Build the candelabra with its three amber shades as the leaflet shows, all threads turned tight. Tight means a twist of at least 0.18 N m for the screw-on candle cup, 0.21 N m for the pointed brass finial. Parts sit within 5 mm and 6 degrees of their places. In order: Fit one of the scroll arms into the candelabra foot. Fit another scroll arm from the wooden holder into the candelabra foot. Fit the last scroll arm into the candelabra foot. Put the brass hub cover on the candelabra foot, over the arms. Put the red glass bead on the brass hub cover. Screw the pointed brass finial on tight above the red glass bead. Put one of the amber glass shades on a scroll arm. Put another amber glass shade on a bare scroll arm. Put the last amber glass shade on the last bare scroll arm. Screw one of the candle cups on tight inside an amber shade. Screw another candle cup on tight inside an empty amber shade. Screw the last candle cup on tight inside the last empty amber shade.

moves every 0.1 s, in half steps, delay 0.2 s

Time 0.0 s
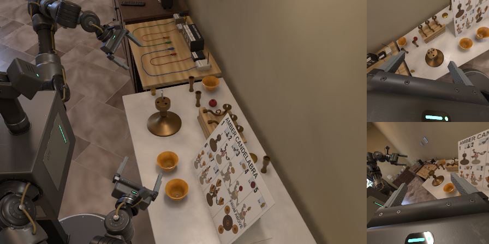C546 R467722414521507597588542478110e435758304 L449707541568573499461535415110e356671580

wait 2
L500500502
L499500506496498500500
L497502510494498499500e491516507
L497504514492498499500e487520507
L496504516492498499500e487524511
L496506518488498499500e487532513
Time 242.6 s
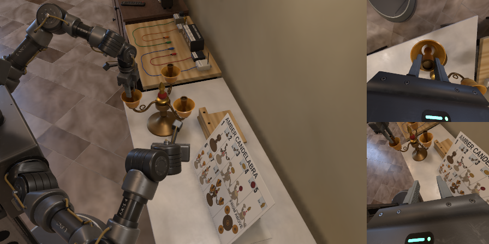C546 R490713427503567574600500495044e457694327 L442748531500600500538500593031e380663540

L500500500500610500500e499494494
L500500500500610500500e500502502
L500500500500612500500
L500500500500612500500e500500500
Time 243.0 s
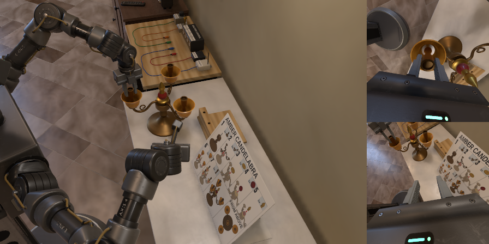C546 R491713427503567574600500495044e457694327 L442748531500600500592500539031e379661538

L500500500500612500500e502504504
L500500500500612500500
L500500500498610500500e500500500
L500500500500610500500
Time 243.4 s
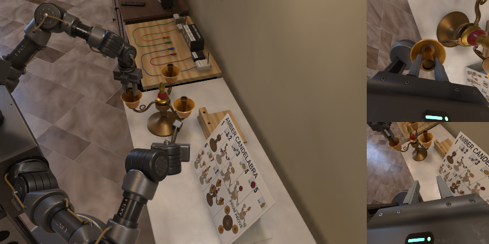C546 R491713427503567574600500495044e457694327 L442748531500600500593500463031e379661538

L500500500500612500500e500502502
L500500500500612500500e501504506
L500500500498612500500
L500500500498610500500e500498500
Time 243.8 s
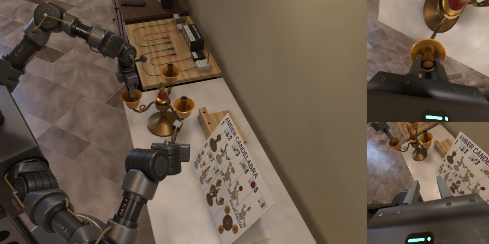C546 R491713427503567574600500495044e457694327 L442748531500600500549500413031e379660537

L500500500500612500500e500502500
L500500500500612500500e500504502
L500500500498610500500e500502502
L500500500498612500500e500500502
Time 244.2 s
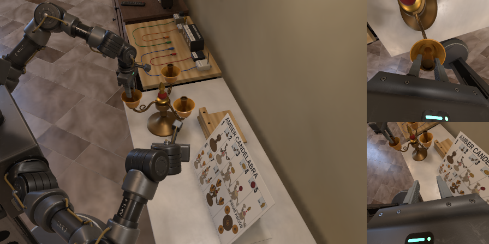C546 R491714427503567574600500495044e457694327 L442748531500600500473500404031e379660538

L500502500498612500500e500498498
L498502500500612502500e500500500
L498502500500612502500
L500500500500612502500
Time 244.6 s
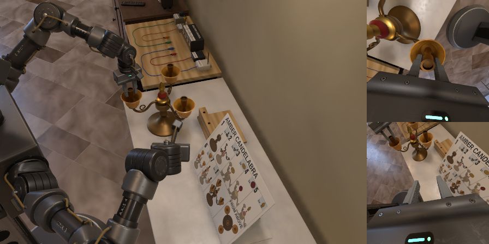C546 R490713427504567574600500495044e457694327 L442748531500600500409500459031e379660538

L500500500500612502500
L500500500500604500500
L500500500500568500500
L500500500500530500500
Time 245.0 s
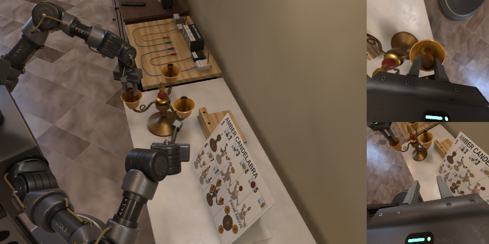C546 R490713427503567574600500495044e457694327 L442748531500600500403500526031e379658535

hold
hold
L500500500500486500510
L500500500500470500507
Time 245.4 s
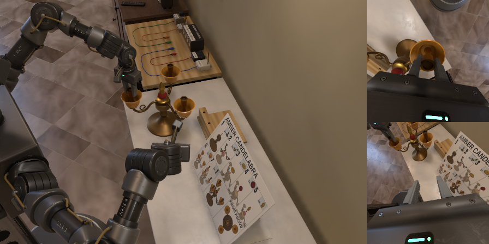C546 R491713427503567574600500495044e457694327 L442748531500600500416500554031e378657533

L500500500500438500500
L500500500500408500500
L498500500500390500500
L498500502500386500500
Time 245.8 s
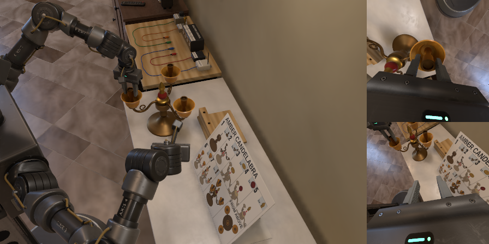C546 R491713427503567574600500495044e457694327 L442748531500600500406500535038e378658535

L500500502500386500500
L500502500500386500500
L500500500500386500500
L500500500500386502500
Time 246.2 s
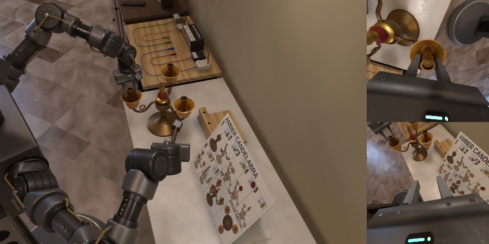C546 R491713427503567574600500495044e457694327 L442748531500600500413500450038e379662539

L500500500500386502500
L500500500502386500500e504510504
L498500500502386500500e500502502
L498498500500386500500e498498500
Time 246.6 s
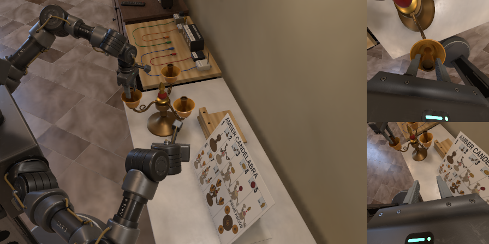C546 R491713427503567574600500495044e457694327 L442749531499600500476499403038e381667543

L498500500500386500500e500498500
L500500500500386500500e500500500
L500500500500386500500e502502500
L500500500500386500500e502504502
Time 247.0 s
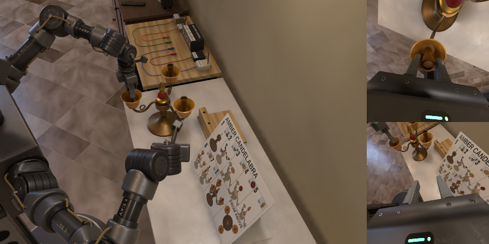C546 R491713427503567574600500495044e457694327 L441748531499600500552500415038e381667543

L500500500500386500500e500500500
L500500500500386500500e500500500
L498500500502386500500e500500498
L500500500502386500500e500498498
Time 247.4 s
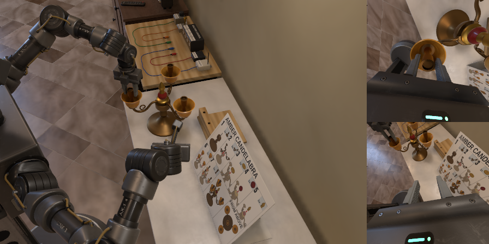C546 R491714427503567574600500495044e457694327 L442749531500600500598500478038e381667543

L500500500500386500500e502500500
L500498500500386500500e500498498
L498500500500386500500e500500500
L500500500500386500500e500500498
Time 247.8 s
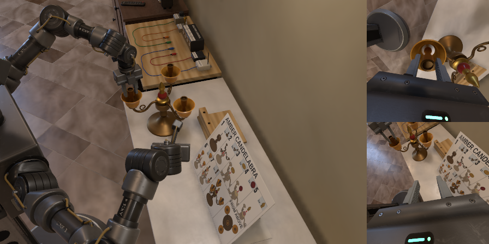C546 R491713427503567574600500495044e457694327 L442749531500600500589500546038e381667543

L500500500500386500500e500500500
L500500502500386500500e500502500
L498500500500386500500e500500502
L498500500500390500462e500502502
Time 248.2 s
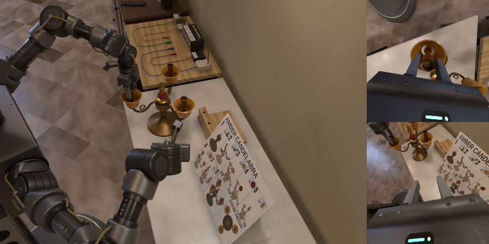C546 R491713427503567574600500495044e457694327 L442749531500600500520500598038e381667543

L500498500500414500500
L500500500500450500500
L500500500500516500500
L500500500500574500500
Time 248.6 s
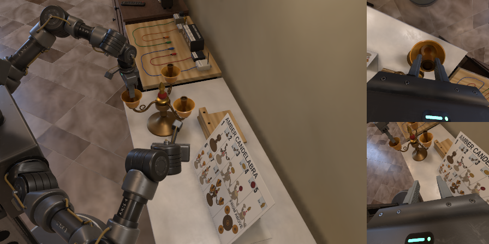C546 R491713427503567574600500495044e457694327 L441749531500600500458500591031e381668543

L500500500500606500500e493478485
L500500500500612500500
L500500500500610500500
L500500500500612500500e494476481
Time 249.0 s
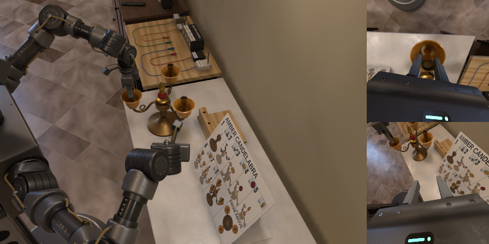C546 R490713427503567574600500495044e457694327 L441749531500600500502500600031e380666542

L500500500500612500500
L500500500500612500500
L500500500500610500500e500498496
L500500500500612500500
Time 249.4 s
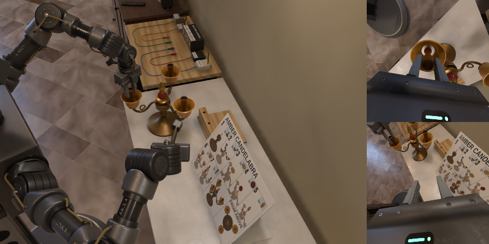C546 R490713427503567574600500495044e457694327 L442749531500600500572500570031e379661539

L500500500498612500500e502504502
L500500500500612500500e500500500
L500500500500610500500e502502502
L500500500500612500500e502502502
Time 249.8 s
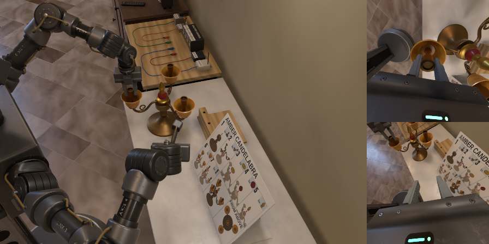C546 R491713427503567574600500495044e457694327 L442749531500600500600500499031e379661538

L498500500500612500500
L498500500500612500500e500500498
L498500500500610500500e500502502
L498500500500610500500e500502502
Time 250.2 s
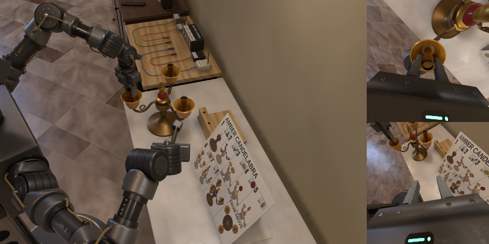C546 R491714427503567574600500495044e457694327 L442749531500600500570500429031e379661538

L498500500498612500500e500500500
L498500500498612500500e500502502
L498500500500610500500
L498500500498612500500e500500502
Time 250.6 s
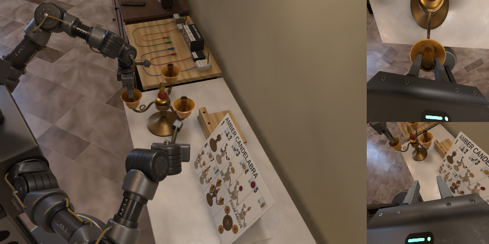C546 R491714427503567574600500495044e457694327 L442749531500600500500500400031e379661538

L498500500498612500500e501506506
L498500500498612500500e502504504
L498500500498610500500e502502500
L498500500500610502500e502500498
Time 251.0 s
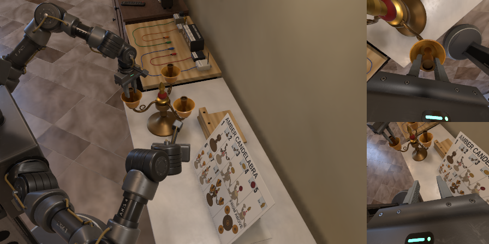C546 R491714427503567574600500495044e457694327 L442749531500600500430500429031e379661538

L498500500500612502500e502500498
L498500500500612502500
L500500500498612502500
L500500500500604502500
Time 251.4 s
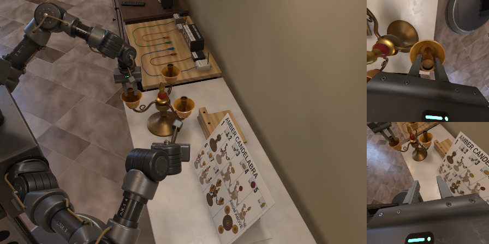C546 R491713427503567574600500495044e457694327 L442749531500600500401500489031e379661538

L500500502500568500500
L500500502500528500500
hold
hold
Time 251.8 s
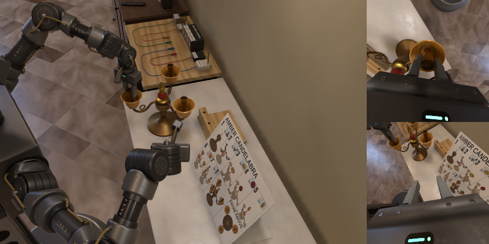C546 R491713427503567574600500495044e457694327 L442749531500600500416500555031e378658535

L500500500500488500510
L500500500500472500507
L500500500500438500500
L500500500500408500500
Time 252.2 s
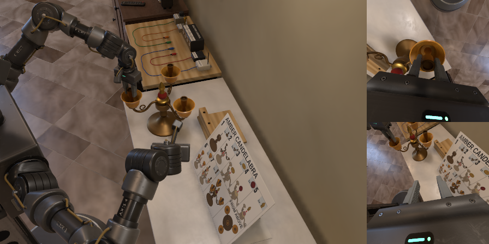C546 R491713427503567574600500495044e457694327 L442749531500600500415500553031e378658535

L500500500500392500500
L500500500500390500500
L498500500500390500500
L500500502500388500500
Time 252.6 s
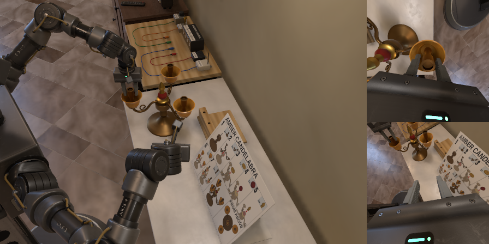C546 R491713427503567574600500495044e457694327 L442749531500600500400500491038e379661538

L500500502500388502500
L500500500500390502500
L498500500502390500500e505516511
L498500500502388500500e502506504
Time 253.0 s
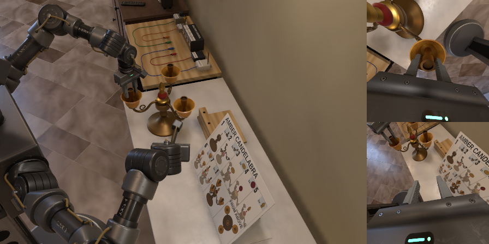C546 R491713427503567574600500495044e457694327 L442749531500600499429499430038e380665542

L498500500500390500500e500498498
L500500500500388500500
L500500500500390500500e500500500
L500500500500390500500
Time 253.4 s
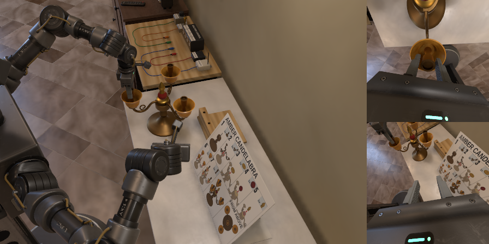C546 R491713427503567574600500495044e457694327 L441749531500600500508500400038e381667543

L500500500502390500500e501494494
L500500500500388500500e500498498
L500500500500388500500e500496496
L498500500500388500500e500498500
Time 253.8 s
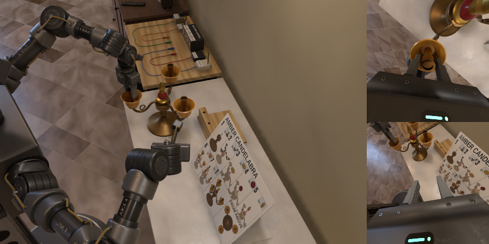C546 R491713427503567574600500495044e457694327 L442749531500600500569500428038e381668544

L498500500500388500500e500498500
L500500500500388500500e500500500
L500500500500388500500
L500498500500388500500e502500498
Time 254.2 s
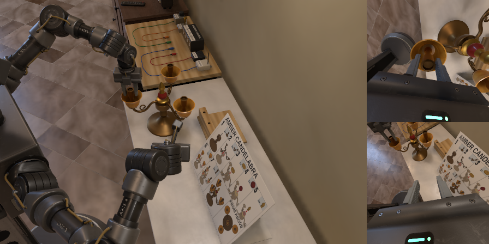C546 R491713427503567574600500495044e457694327 L441749531500600500600500507038e381667543

L500500500500388500500e500496496
L498500500500388502500e501494494
L498500500500388500500e500498498
L500500500500394500462e500500500
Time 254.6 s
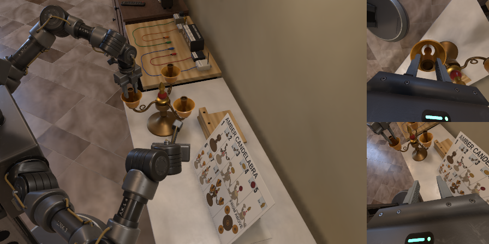C546 R491713427503567574600500495044e457694327 L442749531500600500566500575038e381667543

L500500500500416500500
L500500500500452500500e502500500
L500500500500518500500
L500500500500578500500
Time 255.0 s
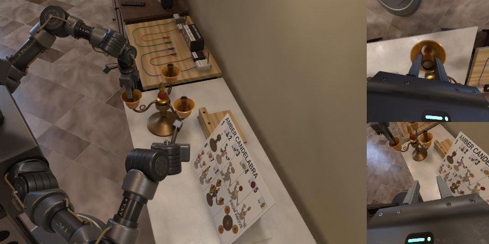C546 R491713427503567574600500495044e457694327 L442749531500600500510500599031e381668543

L500500500500612500500e494476481
L500500500500618500500
L500500500500618500500
L500500500500618500500
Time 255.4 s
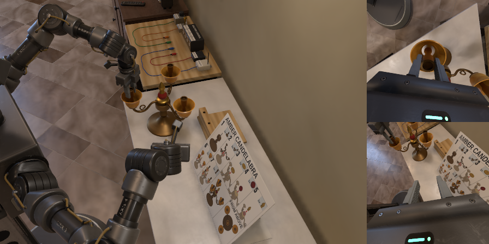C546 R490713427503567574600500495044e457694327 L442749531500600499555501583031e380665542

L500500500500618500500e495488489
L500500500500616500500e498496496
L500500500500616500500e498498500
L500500500500616500500e498498500
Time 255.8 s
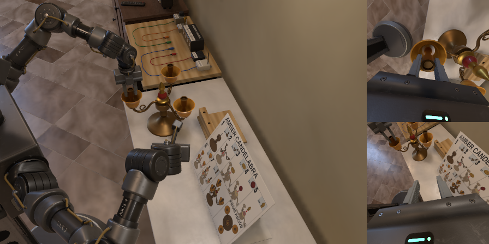C546 R491713427503567574600500495044e457694327 L442749531499600500597501526031e379661538

L500500500498618500500e498500500
L500500500498618500500e498500502
L500500500498618498500e499502506
L500500500498616498500e498500504
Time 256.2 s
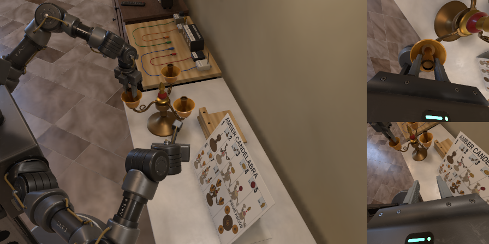C546 R491714427503567574600500495044e457694327 L442749531499600500579501439031e380661538

L500500500498616498500e498500502
L500500500500620500500e500502502
L500500500500620500500
L500500500500612500500e500498500
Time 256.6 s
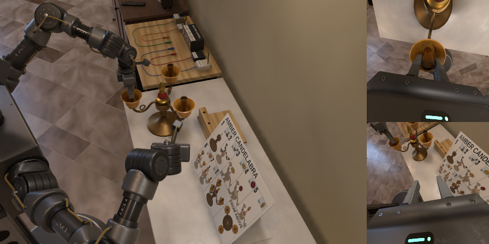C546 R491713427503567574600500495044e457694327 L442749531500600500511500401032e379661538

L498500500500574500500
L498500500500532500500
hold
hold
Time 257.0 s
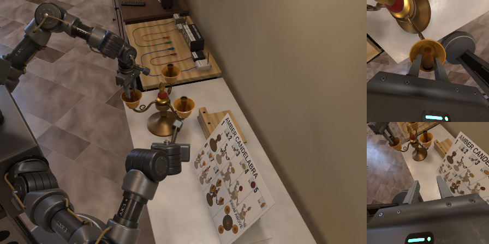C546 R491713427503567574600500495044e457694327 L442749531500600500451500413031e379661538

L500500498500502500513
hold
hold
hold
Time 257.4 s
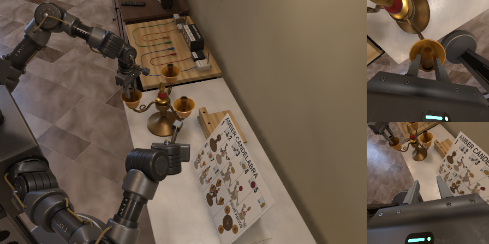C546 R491713427503567574600500495044e457694327 L442749531500600500450500414035e379661538

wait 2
L500490500
L500480500
L500468500
L498458502
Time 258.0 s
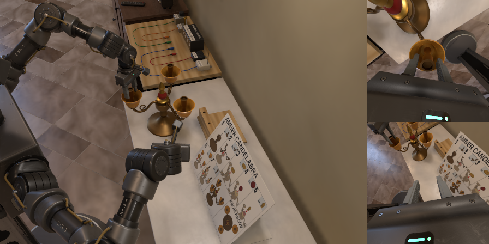C546 R491713427503567574600500495044e457694327 L442748531500600500449500414044e379660538

L493446505498496498500
L485440513498492498510
L461444530495482491500
L441452548493472487518
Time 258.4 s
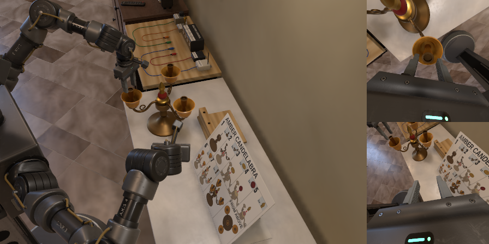C546 R491714427503567574600500495044e457694327 L441739532500600500451500413044e377656536

L426456561494464483500
L425460563494464483506
L432464554496468483500
L445468545497472488500
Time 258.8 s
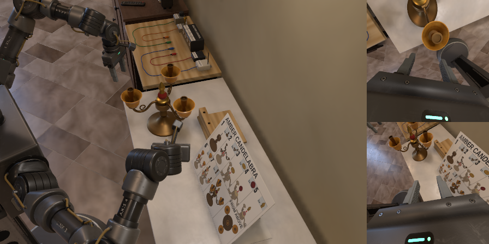C546 R491713427503567574600500495044e457694327 L429729541510599497469500405067e361651547

L461476532499480492500
L472484523499486494500
L485492513
L493498505500496500503
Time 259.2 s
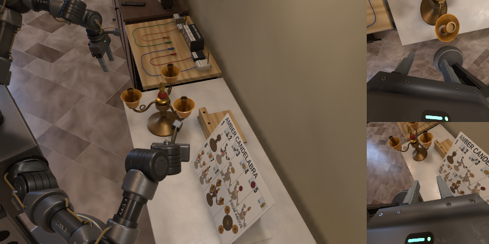C546 R490713427503567574600500495044e457694327 L419724549519598497485500401068e343650558

L500500500
L502500500500500500500
hold
hold
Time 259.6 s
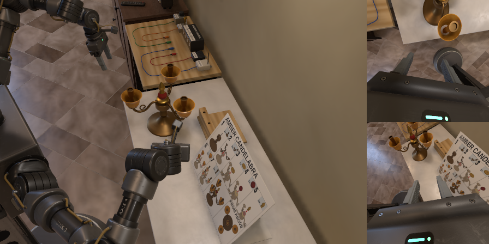C546 R490713427503567574600500495044e457694327 L417723551520598498489500401071e340650559

hold
hold
L500500498
hold
hold
